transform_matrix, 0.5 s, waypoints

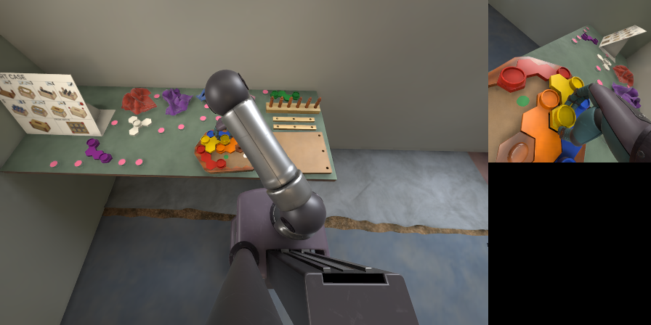R 465 264 67, -5 2 -100, -8 100 2, 39, tips 16 19 124, 24 74 126, 6 73 126, -10 43 56, -22 41 51. Base. Camera -35 161 800, 43 0 -90, 0 -100 1
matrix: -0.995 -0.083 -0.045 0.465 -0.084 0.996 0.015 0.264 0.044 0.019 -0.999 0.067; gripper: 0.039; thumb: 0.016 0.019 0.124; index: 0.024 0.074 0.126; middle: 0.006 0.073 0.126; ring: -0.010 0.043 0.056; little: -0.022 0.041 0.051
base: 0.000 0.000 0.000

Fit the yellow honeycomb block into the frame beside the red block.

matrix: -0.995 -0.084 -0.046 0.468 -0.084 0.996 0.016 0.266 0.044 0.020 -0.999 0.066; gripper: 0.024; thumb: 0.018 0.037 0.120; index: 0.023 0.064 0.123; middle: 0.007 0.066 0.124; ring: -0.011 0.042 0.056; little: -0.021 0.041 0.051
